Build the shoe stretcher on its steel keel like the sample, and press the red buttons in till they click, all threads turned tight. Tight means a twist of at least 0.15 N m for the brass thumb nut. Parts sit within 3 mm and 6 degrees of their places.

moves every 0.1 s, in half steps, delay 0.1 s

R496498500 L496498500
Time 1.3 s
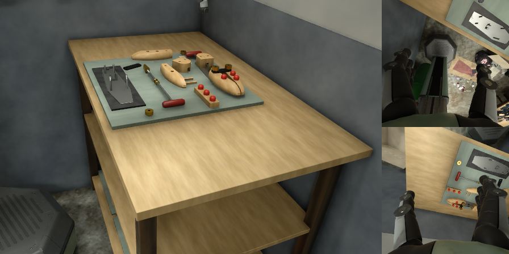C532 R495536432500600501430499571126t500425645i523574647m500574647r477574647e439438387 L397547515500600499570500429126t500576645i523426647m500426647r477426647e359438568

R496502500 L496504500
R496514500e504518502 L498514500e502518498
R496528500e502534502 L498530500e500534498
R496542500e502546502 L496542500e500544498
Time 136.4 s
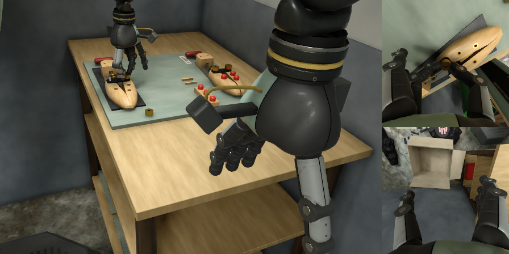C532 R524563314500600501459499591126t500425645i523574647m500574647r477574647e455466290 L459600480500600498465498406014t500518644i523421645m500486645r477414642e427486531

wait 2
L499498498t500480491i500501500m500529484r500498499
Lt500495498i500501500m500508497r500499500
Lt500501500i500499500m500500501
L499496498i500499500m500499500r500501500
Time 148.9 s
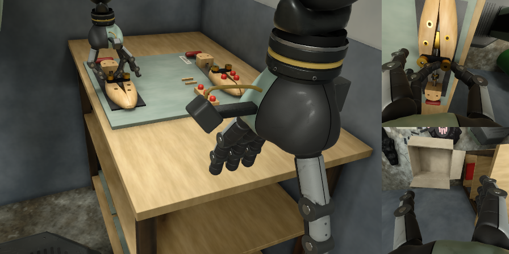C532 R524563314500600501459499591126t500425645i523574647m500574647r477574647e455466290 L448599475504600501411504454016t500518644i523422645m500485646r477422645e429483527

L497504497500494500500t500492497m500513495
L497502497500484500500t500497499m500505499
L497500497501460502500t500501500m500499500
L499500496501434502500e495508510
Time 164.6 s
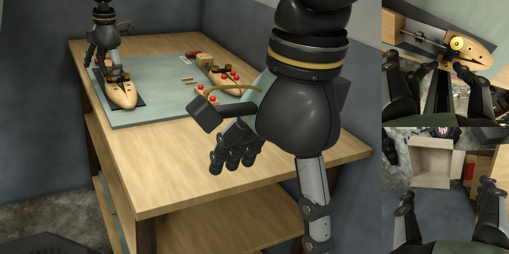C532 R524563314500600501459499591126t500425645i523574647m500574647r477574647e455466290 L448599475501600499574498433028t500524645i523406636m500478646r477406636e426489532

L499500496502388499500i500495496
L500500494500388500500e491512511
L500500494500390500500i500497497r500499499
L499500496502390499500i500498498
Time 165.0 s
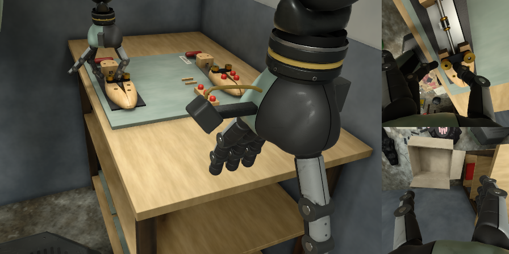C532 R524563314500600501459499591126t500425645i523574647m500574647r477574647e455466290 L448599475502600500600498510029t500524645i523399631m500478646r477399631e427491532

L498502494500386497500r500498498e492514509
L499502496499388498500i500497498
L500500494500388500500
L500500494500388500500i500499499e491514511
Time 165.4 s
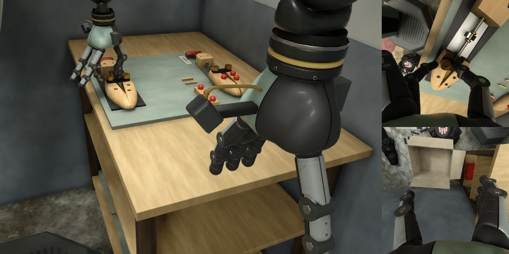C532 R524563314500600501459500591126t500425645i523574647m500574647r477574647e455466290 L448599474502600501560498580029t500524645i523399630m500478646r477399631e428493532

L499500496500390500500
L500500497500390500500
L500500497500388500500e485512516
L499502496500388500500
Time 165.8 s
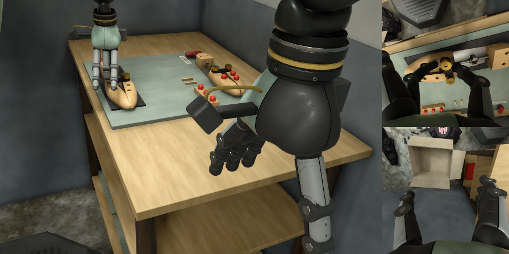C532 R524563314500600501459499591126t500425645i523574647m500574647r477574647e455466290 L448599474500600501480498598029t500524645i523397629m500478646r477399631e428495532

L499504496502388499500
L499504496502390499500
L499502496499390498500e480512517
L497502497499398498500
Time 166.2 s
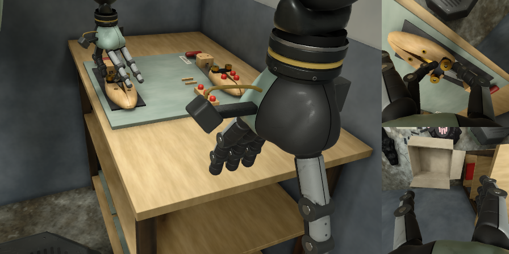C532 R524563314500600501459499591126t500425645i523574647m500574647r477574647e455466290 L448600474498600501414498551029t500524645i523398629m500478646r477399631e427498533

L499500498500436500500
L497500497500474500500
hold
hold
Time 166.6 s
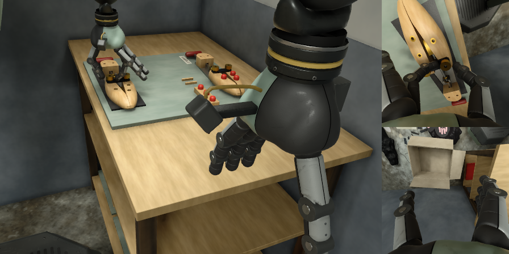C532 R524563314500600501459499591126t500425645i523574647m500574647r477574647e455466290 L448600475498600500400498503029t500524645i523398629m500478646r477399631e426499534

hold
hold
L499500496500508500500t500496499m500503500r500498498
L499500496500512500500t500494499m500504500
L499502496501514502500t500494500m500505500
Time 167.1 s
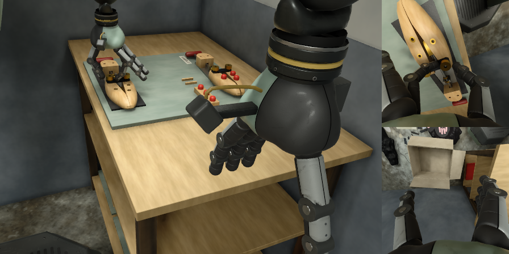C532 R524563314500600501459499591126t500425645i523574647m500574647r477574647e455466290 L448600475498600499400499507026t500523645i523398629m500479646r477399631e426499534

L499502496501514502500t500495500m500505500
L499500496502520499500t500501500m500505500
L499500496502528499500t500499500m500501500
L499500496500546500500t500487495i500502502m500517492r500499499
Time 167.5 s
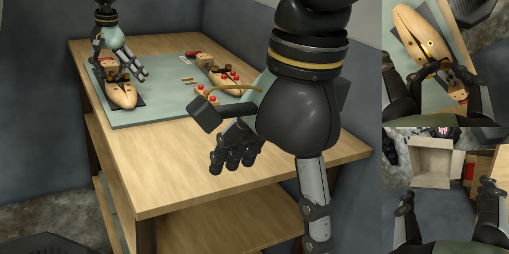C532 R524563314500600501459499591126t500425645i523574647m500574647r477574647e455466290 L448600475499600500402499520019t500520645i523398629m500483647r477400631e427499534

L498500494500566500500t500475488i500505504m500533481r500502502e489494509
L498500494500580500500t500468482i500506505m500543471r500505504
L498500494501590502500i500506505r500507505
L498500494501594502500i500506505r500507505
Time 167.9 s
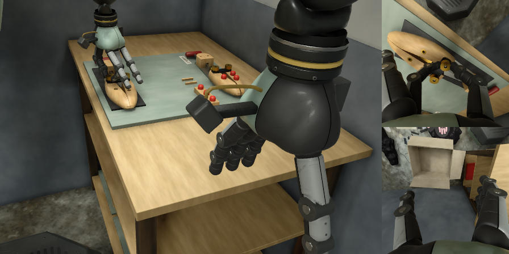C532 R524563314500600501459499591126t500425645i523574647m500574647r477574647e455466290 L448600475499600501425499566014t500517644i523403634m500485645r477404635e427498533

L498498494500594500500i500506505r500507505e490492506
L498498494500594500500i500506504r500507504
L498498494501594502500
L498498494501594502500i500503502r500505503
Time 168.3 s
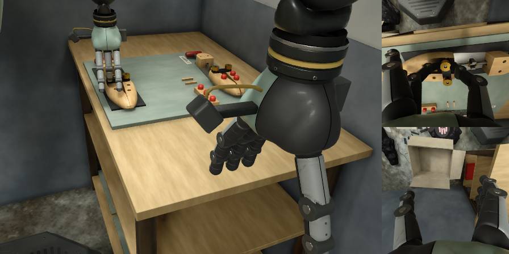C532 R525563314500600501459500591126t500425645i523574647m500574647r477574647e455466290 L448600475500600501485499599014t500517644i523410639m500485645r477413641e428496533

L498498494501594502500i500505503r500506503e488492510
L498498494500594500500
L498498494500594500500
L496498495500594500500i500502501r500503501e485494510
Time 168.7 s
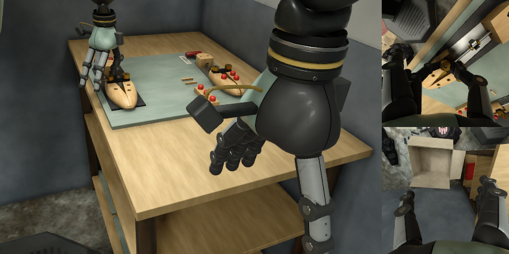C532 R525563314500600501459499591126t500425645i523574647m500574647r477574647e454466290 L448600475501600501553499585014t500517644i523415642m500485645r477419644e428494532

L496498495500594500500
L496498495503594500500i500502501r500502501
L496498495503596500500
L496498495500592500500e482494513
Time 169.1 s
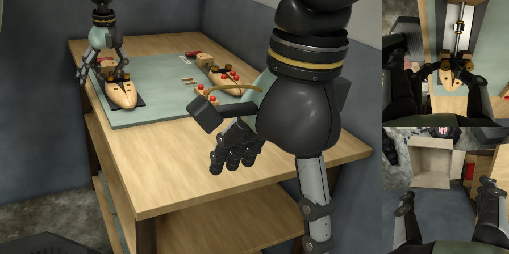C532 R525563314500600501459499591126t500425645i523574647m500574647r477574647e455466290 L448600475502600501596498529014t500517644i523416643m500485645r477422645e427492532

L496498495500592500500i500502501
L496498495500594500500
L496498495501594502500e486494512
L497498497501592502500
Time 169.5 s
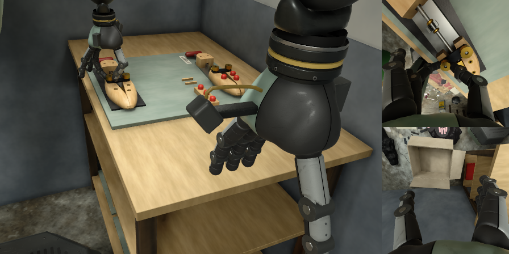C532 R525563314500600501459499591126t500425645i523574647m500574647r477574647e454466290 L448600475502600499592498461014t500517644i523418644m500485645r477422645e427491532

L497498497500594500500
L497498497500594500500e485494510
L497498497500594500500
L497498497501594502500
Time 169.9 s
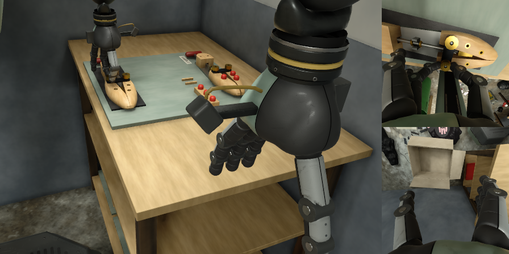C532 R524563314500600501459499591126t500425645i523574647m500574647r477574647e454466290 L448600475501600498545498411014t500517644i523418644m500485645r477422645e427488532

L497498497501590502500e491494508
R496502495 L497500497500466500500
hold
R495502497
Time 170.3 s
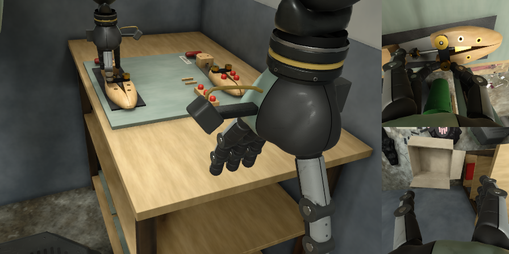C532 R525563314500600501459499591126t500425645i523574647m500574647r477574647e455466290 L448600475500600498530498405014t500517644i523418644m500485645r477422645e427488531

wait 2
Lt500482492m500526487
L497498497t500498499m500503499
Lt500501500m500500501
L499496498m500499500
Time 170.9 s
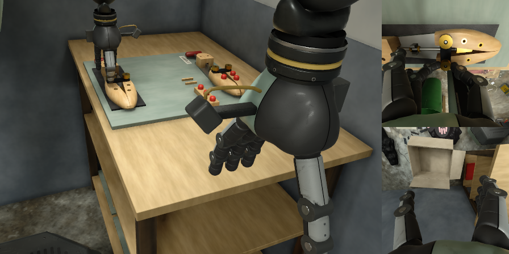C532 R524563314500600501459499591126t500425645i523574647m500574647r477574647e455466290 L448600475500600498534498406017t500519644i523418644m500484646r477422645e427488531

L500482497t500500499
L500468497t500500499m500500499
L499462496t500503500m500496500
L498468494t500505500i500490494m500493500r500488494
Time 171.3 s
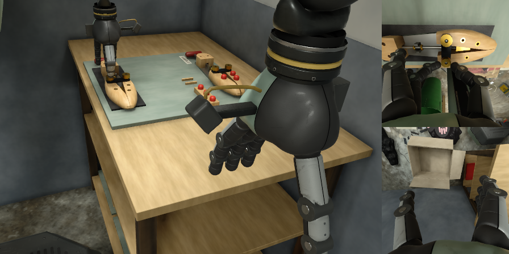C532 R524563314500600501459499591126t500425645i523574647m500574647r477574647e455466290 L448595475501600498534498406019t500520644i523418644m500483646r477422645e425486532

L499480496t500505501i500487492r500486492
Lt500504501i500487492m500496501r500486492
Li500489492r500488491
L499502496i500493494r500490492
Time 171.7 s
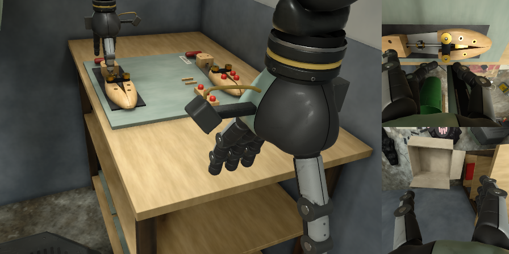C532 R524563314500600501459499591126t500425645i523574647m500574647r477574647e455466290 L448591475501600498534498406030t500525645i523405635m500477646r477406637e423482532

Lm500499500r500496496
Li500496496r500494495
L498500494i500496496
Li500496496r500493494
Lr500497497
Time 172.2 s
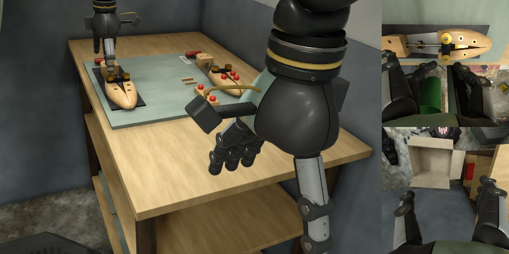C532 R524563314500600501459499591126t500425645i523574647m500574647r477574647e455466290 L448591475500600498534498406032t500525645i523402633m500476647r477400632e424482532

hold
hold
Lt500503501m500498501
Lt500515504i500496496m500486503
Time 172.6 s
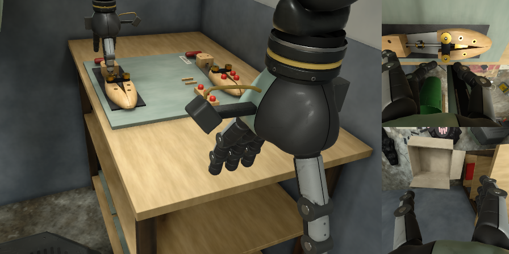C532 R524563314500600501459499591126t500425645i523574647m500574647r477574647e455466290 L448591475500600498534498406032t500526645i523403634m500475647r477398629e424482532

Lt500529505m500468504
Lt500540501i500498498m500458500
Lt500535497m500465496
Lt500525495
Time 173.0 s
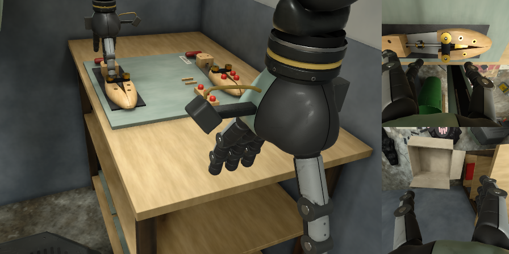C532 R524563314500600501459499591126t500425645i523574647m500574647r477574647e455466290 L448591475500600498534498406100t500557650i523404635m500439650r477397629e424482532

Lt500514496i500496497
hold
hold
L502484496t500498499i500495495m500503500
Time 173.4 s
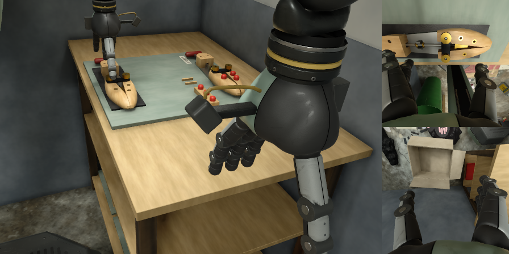C532 R524563314500600501459499591126t500425645i523574647m500574647r477574647e455466290 L448591475500600498534498406126t500574646i523402633m500426647r477397629e424482532

L510470497500496500500t500494499m500507500e481480506
L541480499500482500500t500491499i500497497m500510500
L575500502501468502500t500490500m500510500
L595514503503462503500t500491500m500510500
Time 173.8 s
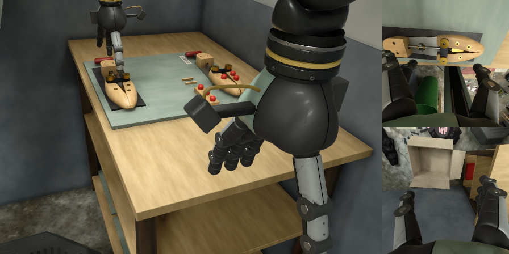C532 R524563314500600501459500591126t500425645i523574647m500574647r477574647e455466290 L454587475500600498543498410114t500567645i523401632m500435647r477397629e423479531

L599518505503460503500t500492500m500510500
L599518505503458503500t500494500m500511500
L599516505503458500500t500494500m500511500
L599516505503458500500t500493499m500511497e544526460
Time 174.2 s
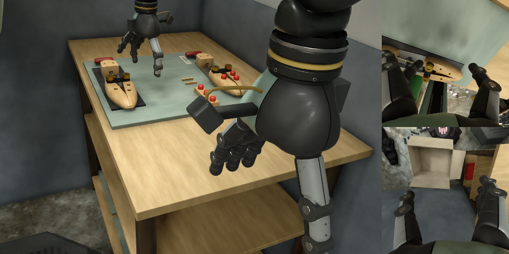C532 R525563314500600501459499591126t500425645i523574647m500574647r477574647e455466290 L476591477498600499568501427092t500558646i523401632m500448647r477397629e432483525

L596516505503460500500t500493499m500511493
L599516505504458502500t500492499m500511489
L596516505504460502500t500492499m500510487
L593516505504462499500t500491495m500510490
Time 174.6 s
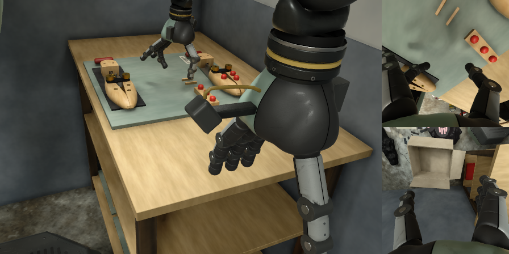C532 R524563314500600501459500591126t500425645i523574647m500574647r477574647e454466290 L498594479495600500588504452069t500550645i523401632m500464638r477397629e443489514

L582518504504466499500t500491492m500504495
L557522502503474500500t500490489m500503498
L528522499502486499500t500490488m500502500
L510514499t500490491
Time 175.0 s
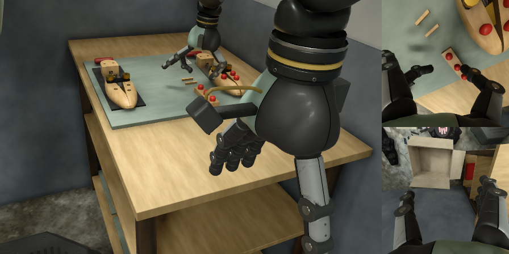C532 R524563314500600501459499591126t500425645i523574647m500574647r477574647e454466290 L514598481494600501596506473049t500537636i523401632m500471630r477397629e451496501

Lt500494500i500497498m500508498r500502502
Lt500505504i500496497m500501500r500499500
Lt500503499
L497502497t500499497m500497501
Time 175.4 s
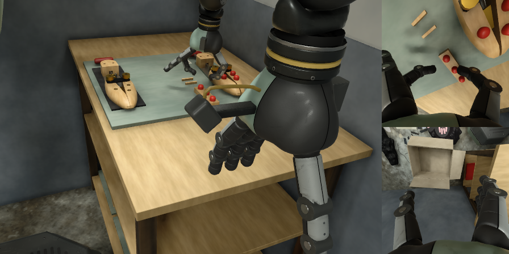C532 R524563314500600501459500591126t500425645i523574647m500574647r477574647e454466290 L515599481495600501596505473041t500533632i523398630m500475630r477397629e452497499

Lt500496497
Lt500499500m500501500
Lt500498500i500498498m500499500
L494500500
Lm500499500
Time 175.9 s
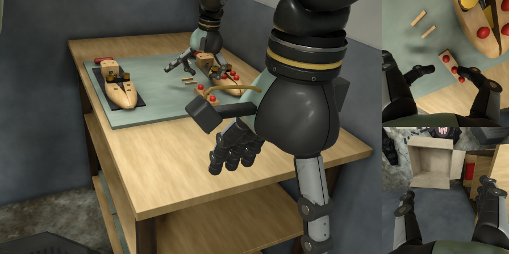C532 R524563314500600501459499591126t500425645i523574647m500574647r477574647e454466290 L515599481495600501596505473040t500531629i523399631m500473631r477398630e452498499

hold
hold
L497516497t500496500i500498498m500503500r500499499
L497532497501498502500t500494500m500505500
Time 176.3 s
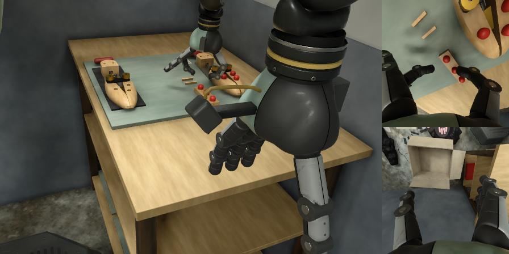C532 R524563314500600501459499591126t500425645i523574647m500574647r477574647e454466290 L515599481495600501596505473040t500530629i523399631m500472631r477398630e452497500

L497538497m500505500
L497534497i500498498
L495528497t500500499m500503499r500499499
L495518497t500494497i500501500m500512495r500501501
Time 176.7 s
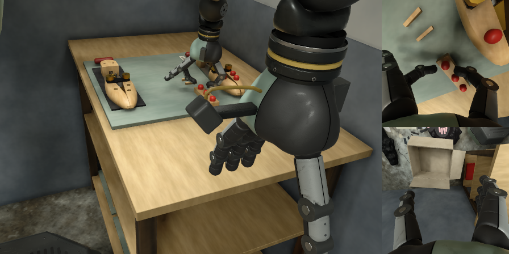C532 R524563314500600501459499591126t500425645i523574647m500574647r477574647e454466290 L515607481494600501596506474030t500525629i523400631m500477630r477399631e453502498

Lt500499499i500497498m500501500r500498498
L496502498t500497499i500497498m500504499r500499499
Lt500501501m500495503r500498498
Li500497497m500496502r500497497
